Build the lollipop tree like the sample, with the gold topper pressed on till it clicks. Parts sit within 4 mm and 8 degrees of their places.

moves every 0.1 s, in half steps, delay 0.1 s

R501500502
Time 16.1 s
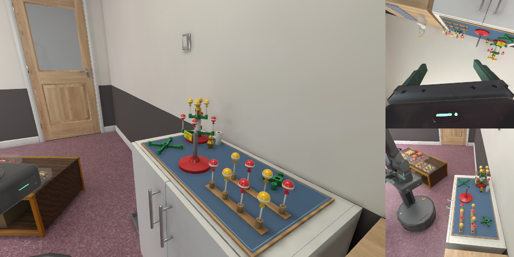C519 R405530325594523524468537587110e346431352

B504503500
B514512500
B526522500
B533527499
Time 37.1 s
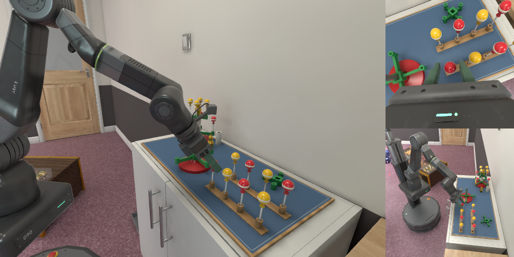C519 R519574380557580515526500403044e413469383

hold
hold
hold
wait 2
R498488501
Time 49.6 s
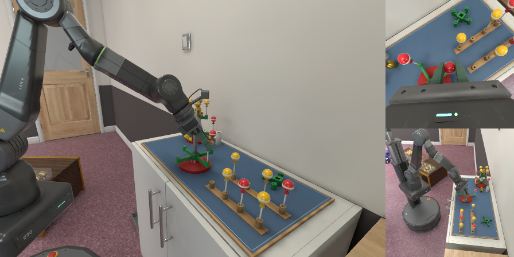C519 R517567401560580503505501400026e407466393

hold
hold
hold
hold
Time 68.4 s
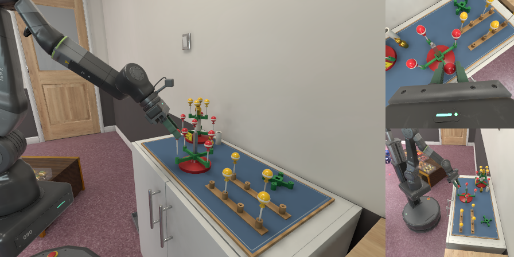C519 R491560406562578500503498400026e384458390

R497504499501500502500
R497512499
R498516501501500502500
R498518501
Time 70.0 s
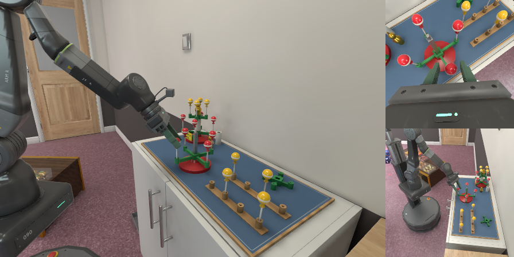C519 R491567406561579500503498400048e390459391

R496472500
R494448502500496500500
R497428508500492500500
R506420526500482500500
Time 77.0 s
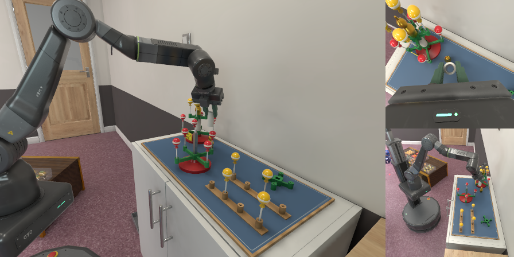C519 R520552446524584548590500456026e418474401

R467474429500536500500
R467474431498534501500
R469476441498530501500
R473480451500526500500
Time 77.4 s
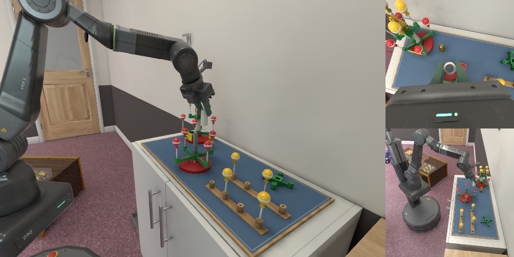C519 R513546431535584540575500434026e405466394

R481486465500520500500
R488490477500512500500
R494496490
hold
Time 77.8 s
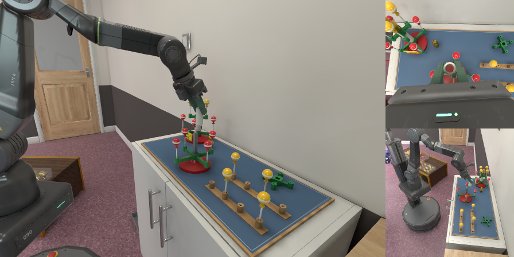C519 R509543423541584535564500423026e398462392

hold
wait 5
R493500494
R490502487499500498500
R486506476
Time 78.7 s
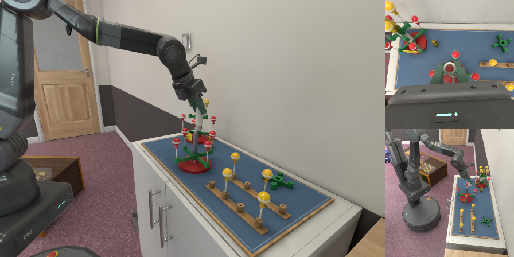C519 R509543423541585534564500423026e398462391

R482510473499500498500
R486516482
R492520492
R497524497
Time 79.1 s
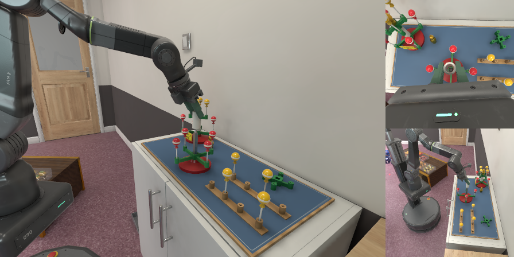C519 R506546418542584534564499423026e395461390

R497526499
R497532499
R499540498
R499554498
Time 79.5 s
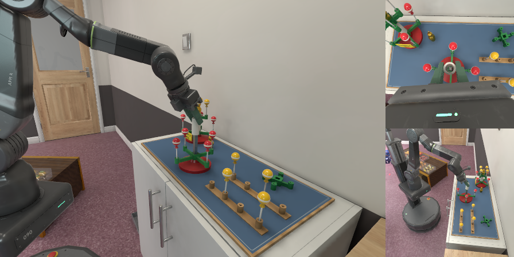C519 R506552418542584534564499423026e398462390

R497562499
R497558499
R497548499
R497532499
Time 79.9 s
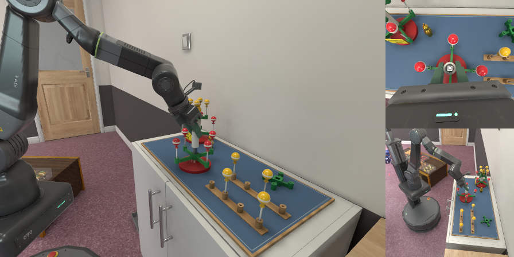C519 R506564418542584534564499423026e403464392

R497520499500500500518
R497508499
hold
hold
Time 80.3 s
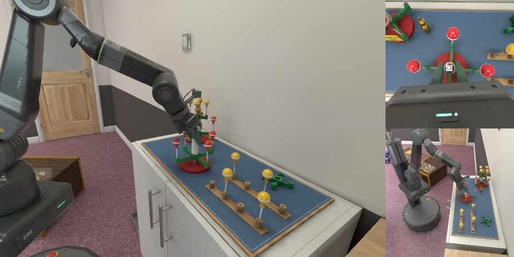C519 R506570418542584534564499423026e406466392

hold
hold
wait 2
R497488499
R497472499
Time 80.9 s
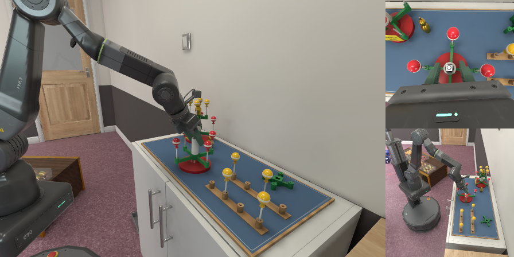C519 R506570418542584534564499423044e406466392

R497448497499502498500
R500426494500504500500
R510408487500510500500
R525404481499518498493
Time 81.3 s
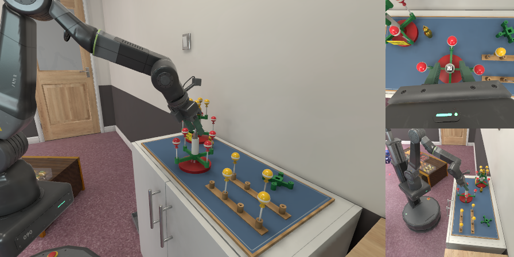C519 R506557417543584533562499422044e401463391

R540424477501528497500
R554454473501534497500
R562486472501538497500
R564506471500538496500
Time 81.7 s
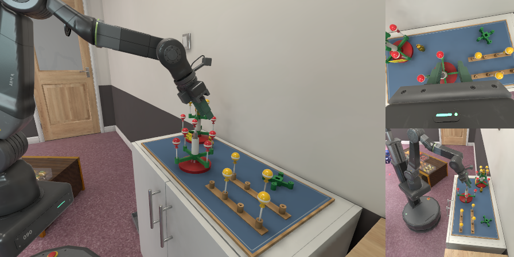C519 R516544412550584523544498410037e399462390

R563520474500538496500
R562530472500538496500
R563538474500538496500
R562544472500538496500
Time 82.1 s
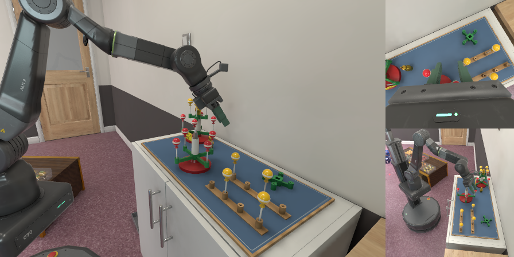C519 R530549406556582508517498402037e409467393

R561546475500538496500
R560548473500538496500
R560548473500538496500
R562548472500538496500
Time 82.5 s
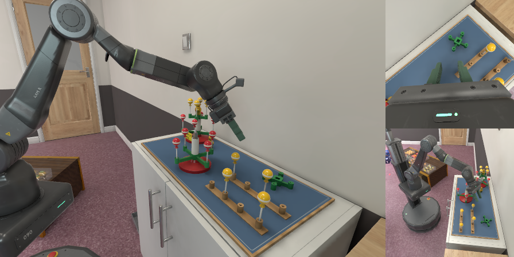C519 R543559400558581492489498401037e422476397

R560546473500538496500
R560548473500536496500
R558548474500536496500
R558548474499536498500
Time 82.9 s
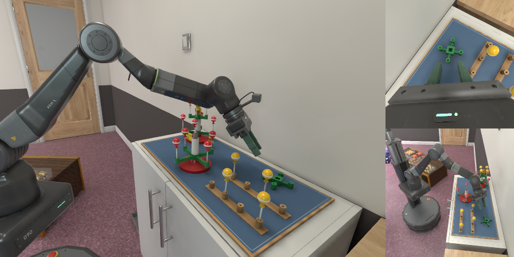C519 R557570395556580476462499407037e437490400

R553542476499534498500
R544536480500528496500
R529522486500520496500
R516512491499512498500
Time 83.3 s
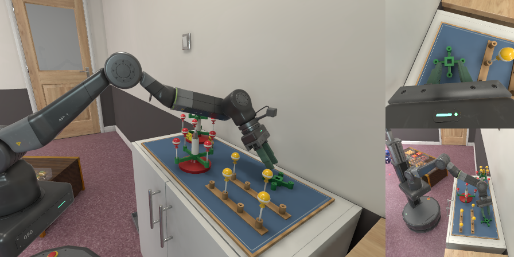C519 R568579390550579464442500418037e450507402

R507504495
R501500497500502500500
hold
R497498499
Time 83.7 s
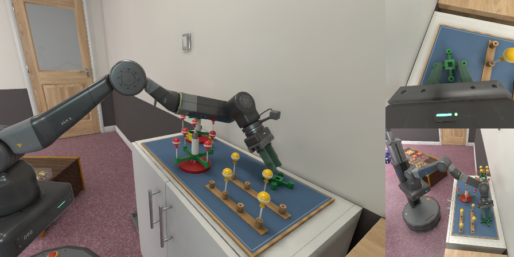C519 R570580390549579462439500421037e452512403

R497500499
R499506498
R501514497502498499500
R503526497
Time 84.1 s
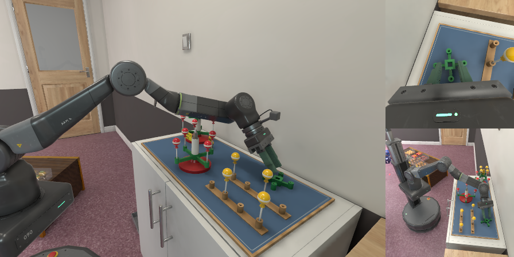C519 R570582390549579462439500421037e453512403

R504534494
R504532494
R502520495
hold
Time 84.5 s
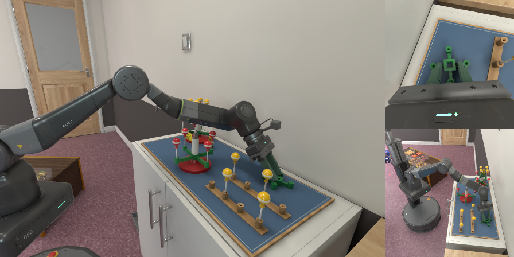C519 R571588389549579463439500420037e454516403

hold
R498498501500500500483
hold
hold
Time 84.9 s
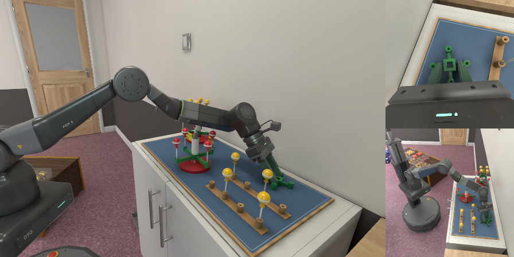C519 R571589389549579463439500420037e455516403

hold
hold
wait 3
R499488498
R497472499
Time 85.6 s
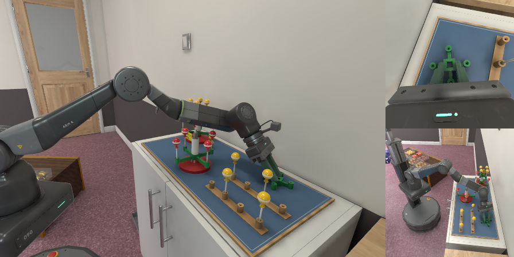C519 R571589389549579463439500420027e455517403

R493448499499498498500
R487428501500494500500
R474410506500486500500
R460406514500478500500
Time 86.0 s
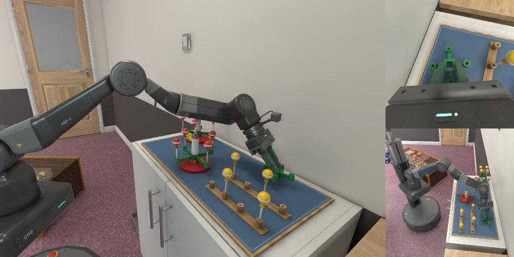C519 R570580389550579464441500419027e452511402

R445418518500472500500
R436438522500466500500
R432456524500464500500
R430468524500464500500
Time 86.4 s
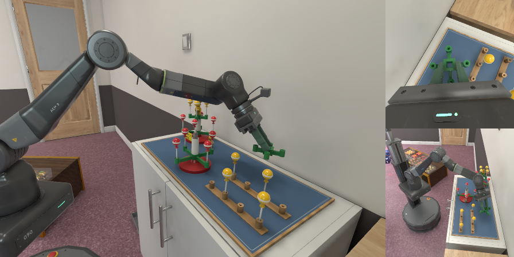C519 R560563393557578474459500409027e439492400

R432478524501462502500
R432482524501462502500
R430484524501464502500
R429486527500464500500
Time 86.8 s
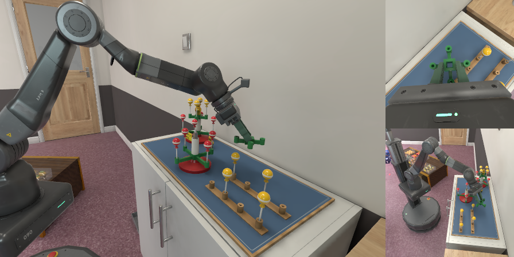C519 R545558399561578491485500401027e424478397

R429486527500462500500
R430484524500462500500
R430484524501462502500
R428484525501462502500
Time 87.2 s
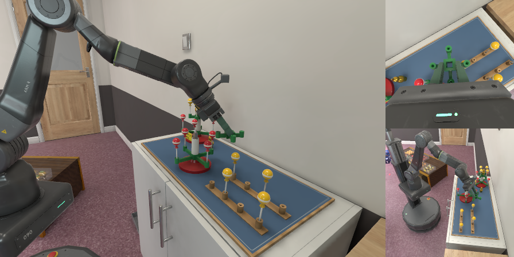C519 R531555404562578508513499401027e411469394

R428484525500462500500
R429484523500464500500
R436488522501468502500
R445488518501472502500
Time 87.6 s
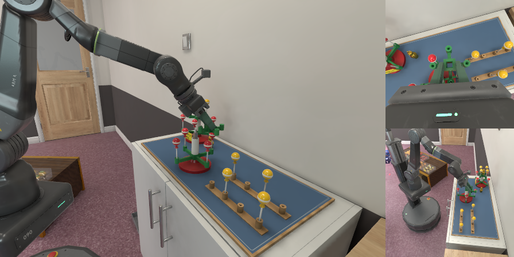C519 R516552410557578524539500408027e400463390

R461490512500478500500
R476494505500486500500
R488498503
hold
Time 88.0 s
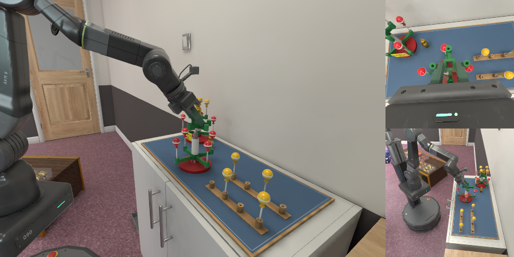C519 R507550413553578533553500415027e394460388

hold
hold
R495500504
R490504508
R486508512
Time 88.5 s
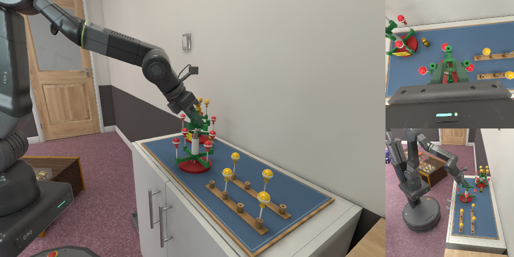C519 R507550413552579533554500416027e394460388

R486512514498498501500
R489516511
R495520504500500500500
R497522499
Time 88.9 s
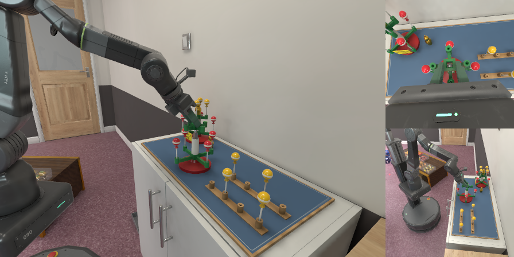C519 R504553416551579533554500416027e393460389

R499522498
R499522498
R497522499
R497518499
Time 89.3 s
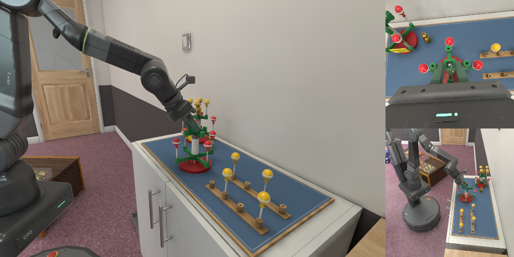C519 R504558416552579533554500416027e396461390

R497514499500500500510
hold
R499502498
hold
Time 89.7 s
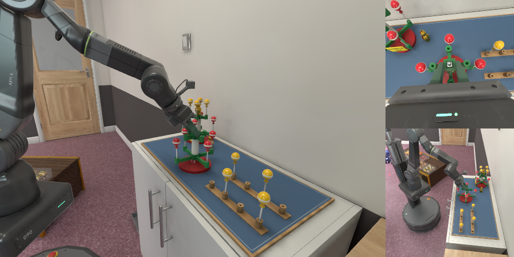C519 R504561416552579533554500416027e397462390

hold
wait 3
R492490497
R490480498500500500509
R493472509495496504500
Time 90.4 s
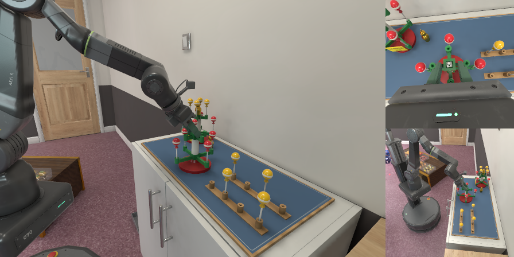C519 R504561416552579533554500416037e397462390

R501470530490490508500
R518480555486482514500
R530494574483478518500
R536502582482476518500
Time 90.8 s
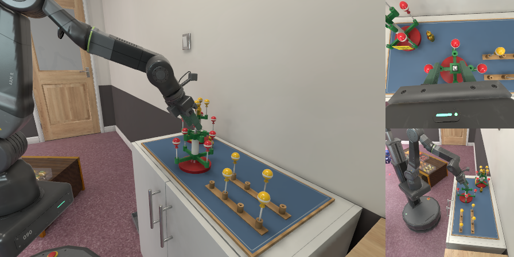C519 R505556422544584532560498420046e398462392

R536502582482476518500
R537504580482476518500
R537510580482478518500
R536528578483480518500
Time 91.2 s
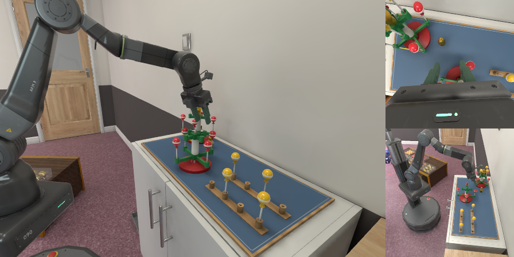C519 R513557440527593525574497432046e412471403

R533548571486482514500
R525560550491486510500
R515560531
R506546515498498501500
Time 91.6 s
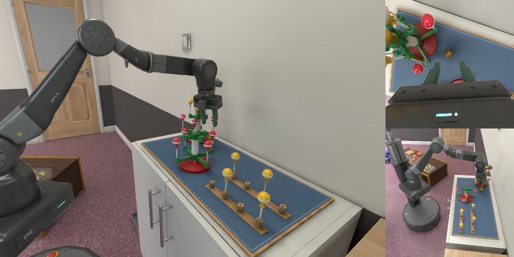C519 R521566454513598517582499443046e427486416

R502528506
R501512502
hold
hold
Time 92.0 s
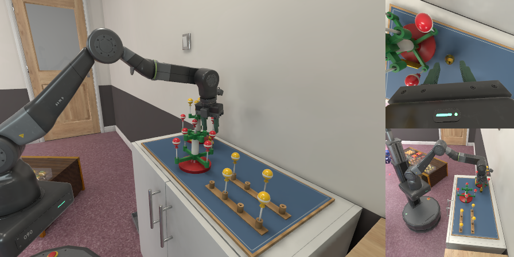C519 R522574457512598517583499444046e430490418

hold
hold
hold
R498496496
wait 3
R497506499
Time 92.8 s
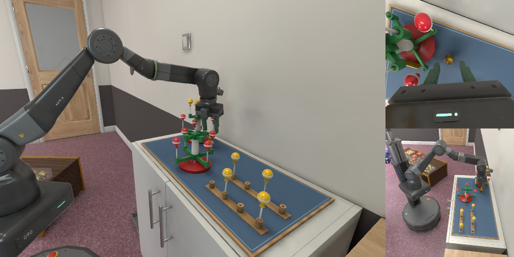C519 R522573457512598517583499444046e430490418

R497516499
R498532501503500501500
R499542503
R499550503
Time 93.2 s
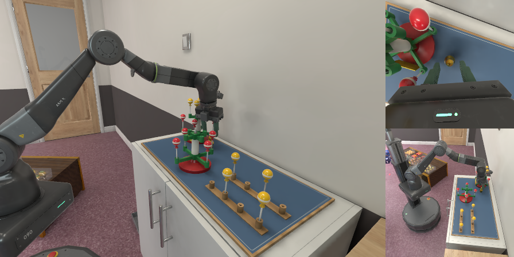C519 R522579457512598518583500444046e431491419

R499546503
R498536501
R500522500
hold
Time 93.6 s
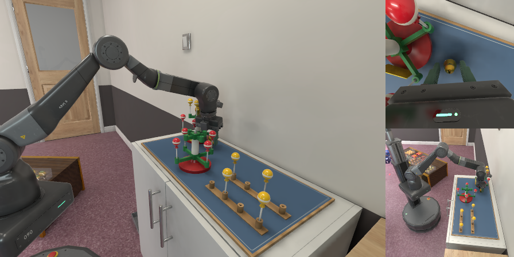C519 R522588458512598518583500444046e433495420

hold
R497498499500500500460
R497498499500500500460
R497498499500500500460
R499498498
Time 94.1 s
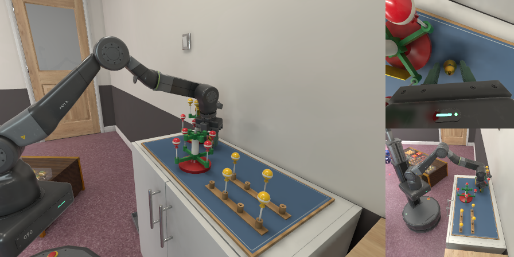C519 R522589458512598518583500444046e434495420

R499498498500500500462
hold
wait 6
R497486499
R497472497
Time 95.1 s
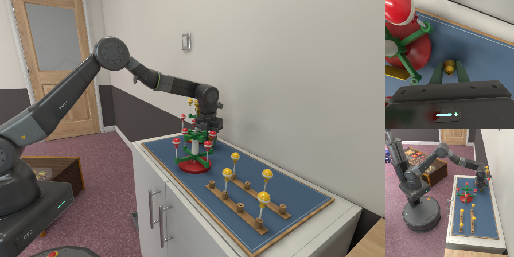C519 R522589458511598518583501444030e434496420

R494446492
R491426484500504500500
R483412464500510500500
R475414443500516500500
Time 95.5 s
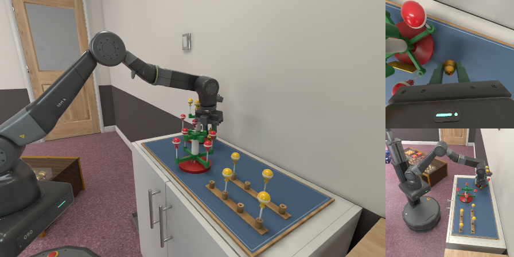C519 R522579456512598517582500443030e431491418

R466424423500522500500
R462434414500524500500
R460440408500526500500
R461444410500526500500
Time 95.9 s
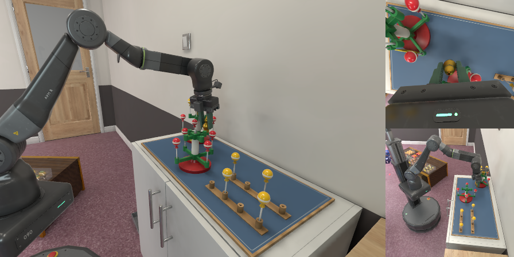C519 R515563442514598516573500431030e421478409

R464450418498522501500
R468456429498518501500
R477468449500514500500
R485480469500510500500
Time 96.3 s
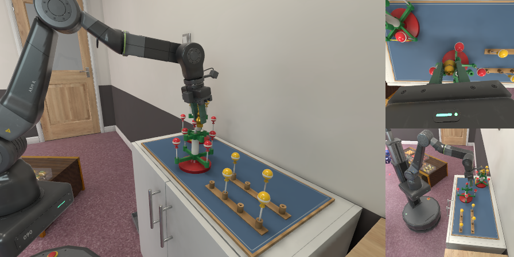C519 R508552424517598513560500420030e410469399

R492490486
hold
hold
hold
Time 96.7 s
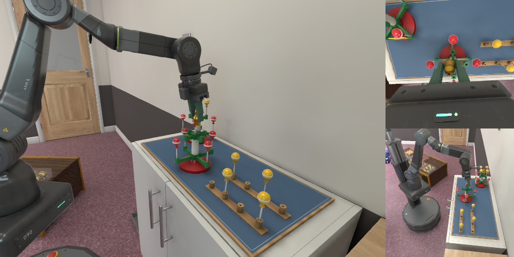C519 R506549420517598512557500418030e408467397

hold
R497500493
R495504487
R491506482
R491510482
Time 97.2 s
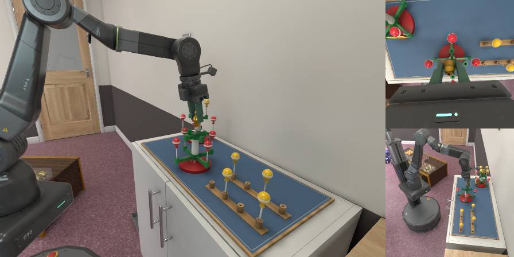C519 R506550419517598512557500418030e408467397

R493512488
R498512494
R497514499
R497516499
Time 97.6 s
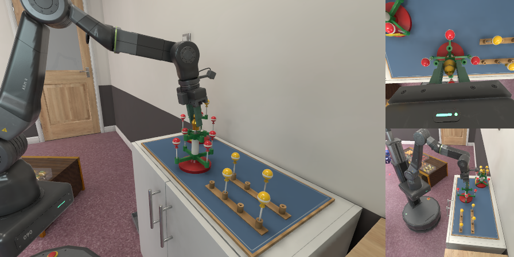C519 R505553417517598512557500418030e407467396

R497520499
R500522500
R500522500
R503530501500500500500
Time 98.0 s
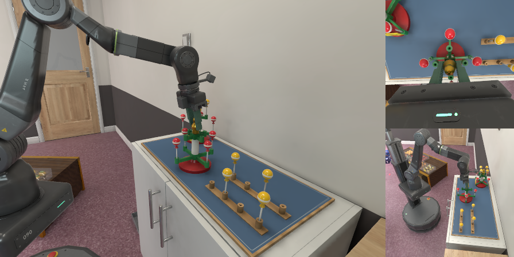C519 R505556417518598513557500418030e408467396

R503538501
R503542501
R503544501
hold
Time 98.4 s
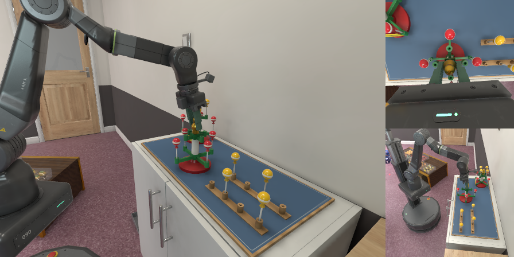C519 R505556417520597513557500418030e408467396

hold
hold
R501532502
R500520500
R500506500
